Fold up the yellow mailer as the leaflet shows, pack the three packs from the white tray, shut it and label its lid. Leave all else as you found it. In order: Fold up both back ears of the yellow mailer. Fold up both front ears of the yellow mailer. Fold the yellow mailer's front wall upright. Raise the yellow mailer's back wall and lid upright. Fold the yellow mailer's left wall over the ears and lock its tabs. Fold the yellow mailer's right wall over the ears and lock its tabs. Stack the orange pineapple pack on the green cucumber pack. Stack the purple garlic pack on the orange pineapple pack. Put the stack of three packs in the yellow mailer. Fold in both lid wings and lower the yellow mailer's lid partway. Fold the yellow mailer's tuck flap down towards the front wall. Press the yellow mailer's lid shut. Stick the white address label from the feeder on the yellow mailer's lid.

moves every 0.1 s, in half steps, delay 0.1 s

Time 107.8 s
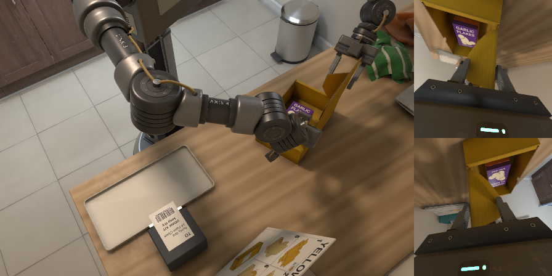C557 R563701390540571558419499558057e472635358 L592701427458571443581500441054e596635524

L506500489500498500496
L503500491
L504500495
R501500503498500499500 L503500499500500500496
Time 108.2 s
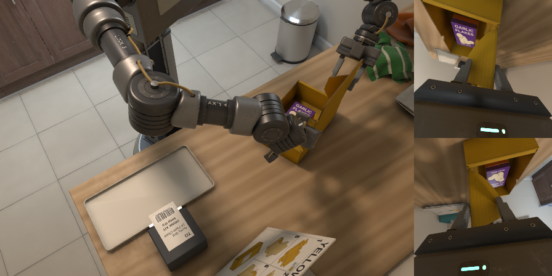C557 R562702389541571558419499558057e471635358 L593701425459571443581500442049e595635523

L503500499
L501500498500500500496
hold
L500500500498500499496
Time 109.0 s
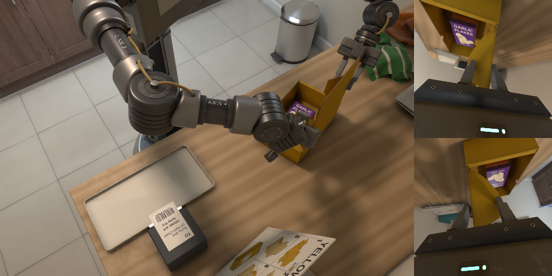C557 R562702389541571557418500558057e471635358 L594701425458570443581500441034e595635522

hold
R500500500500502500500 L504500495500502500495
R503500499500504500500 L509500493500504500500
R503500497500506500500 L510500491500506500495
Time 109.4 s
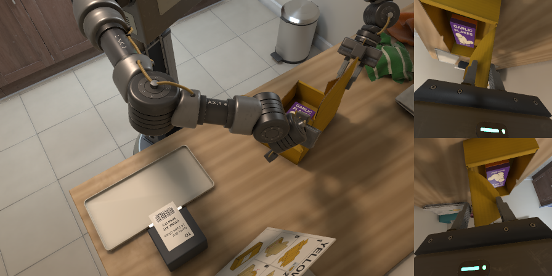C557 R562702390541571557419500559057e471635358 L594701425457570443580500440026e595635520

L510500491
R503500499500504500500 L507500492500502500495
R504500501500504500500
L500502500501500498495
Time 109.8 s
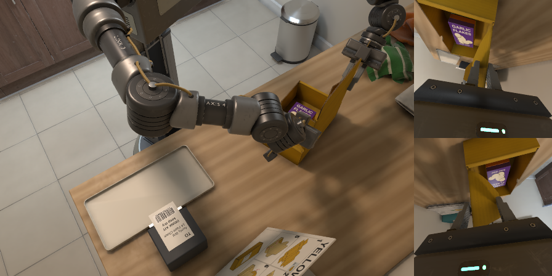C557 R563702389543571556421500561057e470636357 L596701423456570444579501438016e594635517

hold
R500500500 L500502500500500500497
hold
L500500500500500500497
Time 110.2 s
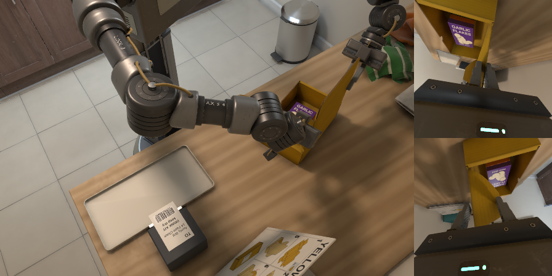C557 R563702389543571555421500562057e470636357 L596701423456570445578500438009e594634517

L497502501499500497500
R492504505493502495500 L489504507490500488500e511500540
R482508513487502489500 L481504512481500476500
R477510517485500488500 L476508519477498470497
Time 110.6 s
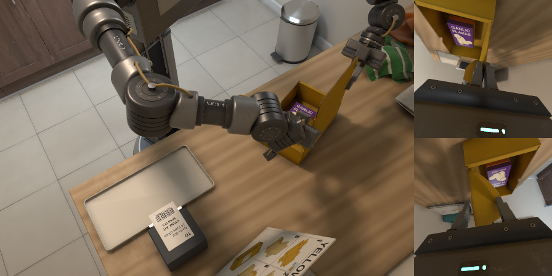C557 R562702390545572553422504562057e467636356 L595701424460570441578492438005e596634524

R479510518483500487500 L476510519476498468500
R481514516483502487500 L479512518475500469500
R482516515483502487500 L477514517475500469505
R482520515485500488500 L479516518474500471500
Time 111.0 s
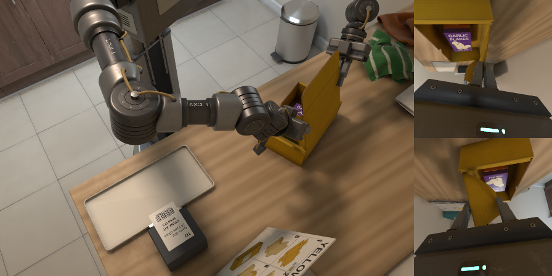C557 R557705393552573543423519561057e460638353 L590702428476566429573464442005e598639539

R482522515485500488500 L479518518474500471500
R482522515485502488500e483508494 L479520518477500470500
R482524513485502488500e485508494 L481522516475498469500
R485526512485502490500e486518497 L482522515475500469500e491546537
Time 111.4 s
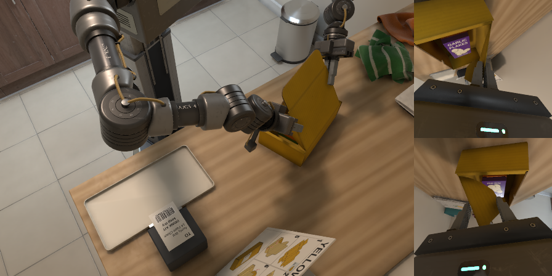C557 R554708396559573536426531559057e457640351 L586705431488557419563441450005e597645547

R488526510486502491500e486522497 L484522513478500473500
R493518506491502495500 L493514508487500484500
R497508503496500499500
hold
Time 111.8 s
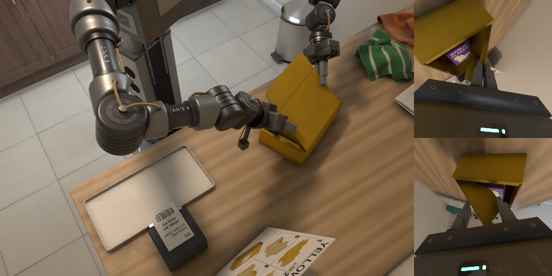C557 R551713398564572527429543556057e454643351 L583709433498546411550423460005e595654553

R500502500502500501500
L500502500
R496500499
R477486483
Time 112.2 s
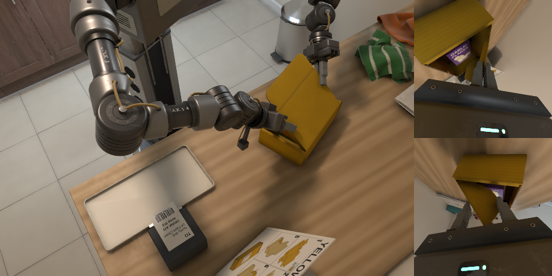C557 R551713398565571527429543556057e454643351 L583709433498546411550424460005e595654553

R457468467 L502502501500498500500
R449452460500500500500 L500502500
R455446466498500499500
R482428480494502498500
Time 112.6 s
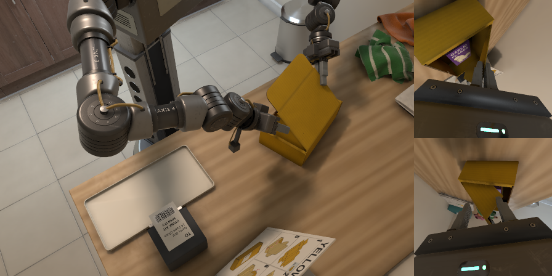C557 R544707392564572527429542556057e445640348 L583709434499546411551424460005e595654553

R508410496490504498500e502436501
R524410522488504498500e531430507
R529428549490504498500e556440516
R531450571490506498500e576454524
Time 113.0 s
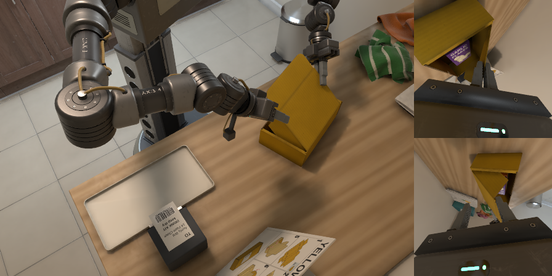C557 R544688393566572521431548555057e447625349 L583709433499546411550423460005e595654553

R534468585488504498500
R541482592488504498500
R548490590488504498500
R553496586488504498500
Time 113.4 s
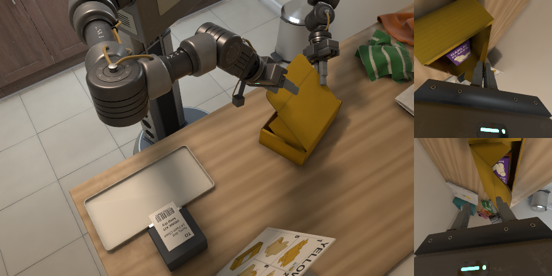C557 R552682411568572512434553553057e468618357 L583709433499546411550423460005e595654553

R554500584488504498500e613468580
R554502584488506498500e609468592
R557500583489506496500e599474596
R556502585489504496500e593484605
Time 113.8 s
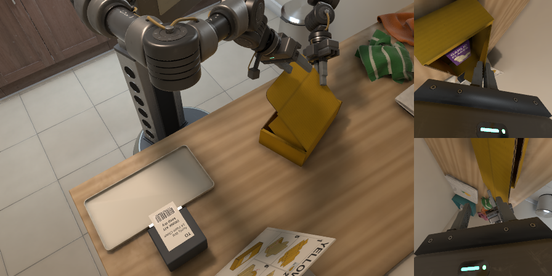C557 R562682427569572505436558551057e486613371 L583709433499546411550423460005e595654553

R552500577488504498500e578486601
R531500550e546490566
R511500517
hold
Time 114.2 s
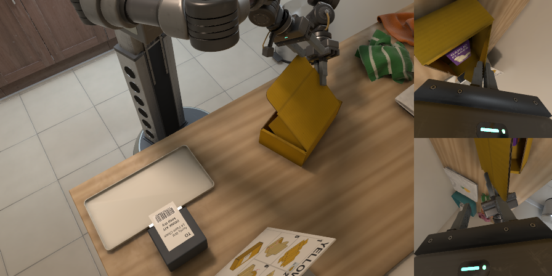C557 R572682442570571497439563548057e502610390 L583709434499545411551423460005e595654553

hold
hold
R501500503
R501500503
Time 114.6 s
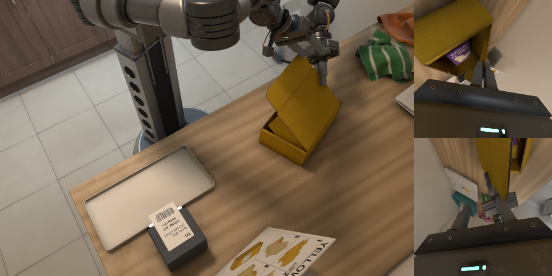C557 R572682442571571498439563548057e502610390 L583709433499546411550423460005e595654553

R501500503
hold
hold
hold
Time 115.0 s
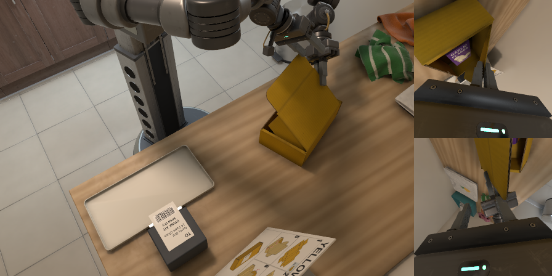C557 R572682442571571498439563548057e502610390 L583709433499546411550423460005e595654553

R492514504500496500500
R487530506500492500500
R484542509500492500500
R484550509
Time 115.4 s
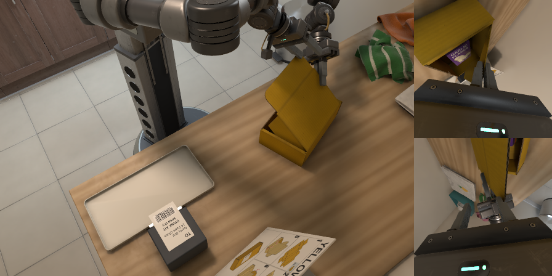C557 R570687444571571501437563546056e502614388 L582710434499546411550423460005e595654553

R492556504
R503560497e502546494
R518554485e501544492
R527550478e498546489
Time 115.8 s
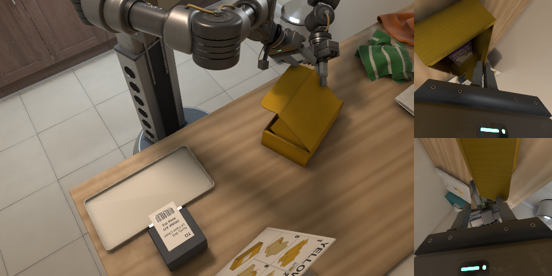C557 R570697444570571502436562545057e503621388 L583710433500546411550423460005e595654553

R534544472e496542488
R534540472497500497500e497534490 L493498502497502501500
R520530482493500491500 L490504505493502495500
R501524496488500485500 L487508506490502488500
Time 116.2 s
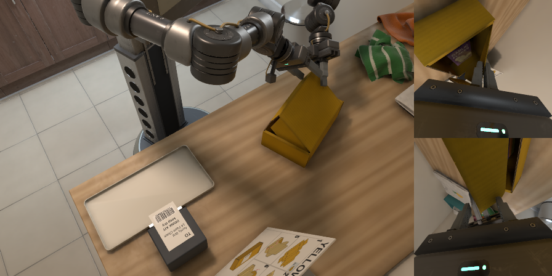C557 R576706439572570501437564544057e502631385 L583710433500544410549422462005e595655553

R494522504488500481500 L486514510488502485500
R492522505486502480500 L486516510487502484500
R494522504486502480500 L489516507487502482500
R496522505485500482500 L489518507487502482500
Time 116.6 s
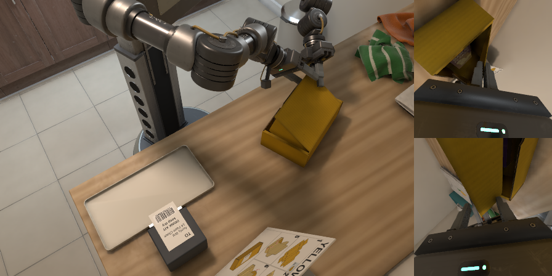C557 R574711441580560495446575538057e503637387 L581713435505535407538413469005e592663556

R496522505485500482500 L491518507488502485500
R495520502487500482500 L491516507488500485500
R497512501492500486500 L492512505493500491500
hold
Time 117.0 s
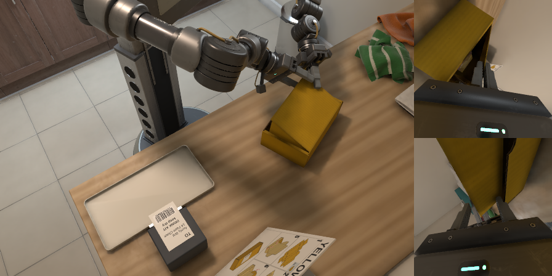C557 R572715442586551491454583532057e505640389 L580715435509528404529407476005e590668557

hold
hold
R491492490505498508503
R477484481511496517500
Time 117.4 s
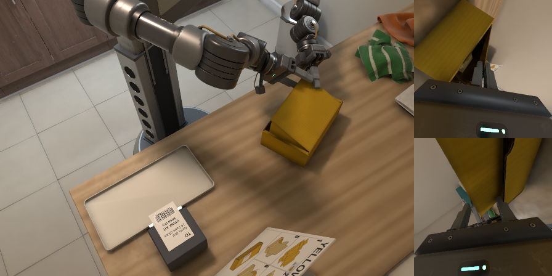C557 R572715442586550491455583532057e505640391 L580716435509527404529407476005e590669557

R474486473516496521500e469474452
R476494472518496526500e470468459
R480500469519498530500 L497502501
R480504469522500534500
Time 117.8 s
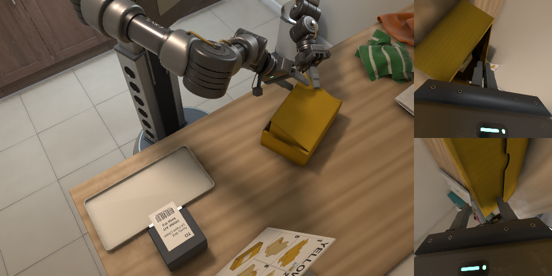C557 R567713437576565500441570540060e499636381 L580716435509527404529407476005e590670557

R482508468522500534500
R483508470520500531500
R487504482514500520500
hold
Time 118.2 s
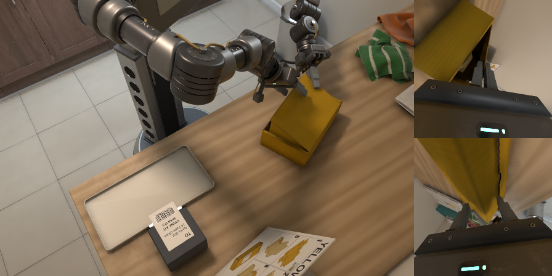C557 R563715430559580511427547549060e492631373 L580716435509527404529407476005e590670557

hold
R502498501
L499502502500502500519
hold
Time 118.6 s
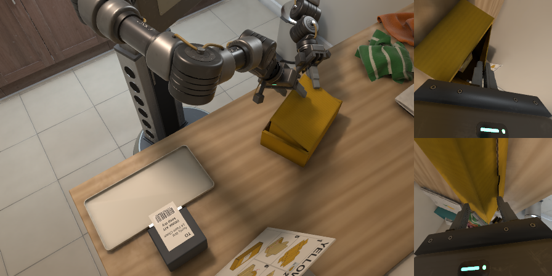C557 R563714430559580512426547549060e492631373 L580716435508527404529407476005e590670557

hold
hold
hold
hold
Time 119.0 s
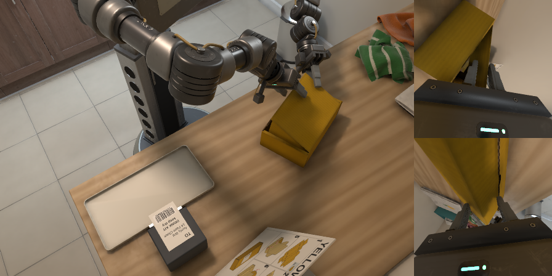C557 R563714430559580511427547549060e492631373 L580716436508527404529407476024e590670557

L499496504
L497488531
R498502499 L494478562e498474557
R497510503502500505500 L495464571
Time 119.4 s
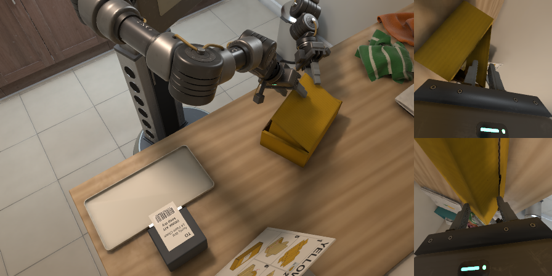C557 R563714430559580512427547549060e492631373 L579714440508527404529407476024e590669560

R493518506507500511500 L497448559
R491528507511500517500 L503430537
R489536507515500523500e507510505 L508418518
R492534504515500523500 L506442507
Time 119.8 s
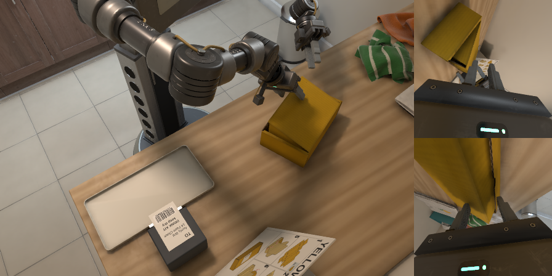C557 R561720431550585518422535552060e493633374 L580700451508527404529407476024e590657575

R495530502512500519500
R496524500508500512500
R498516499
R498490499
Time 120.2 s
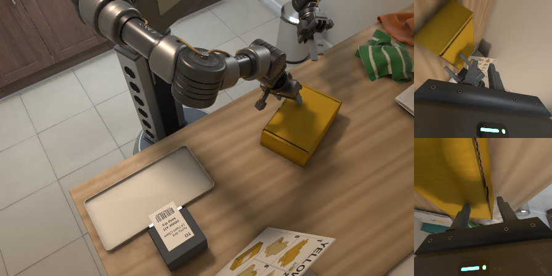C557 R561724432542588523419524554060e493636374 L580697452508527404529407476024e590655576

R498462499
R500446500
R500450500
R500470500
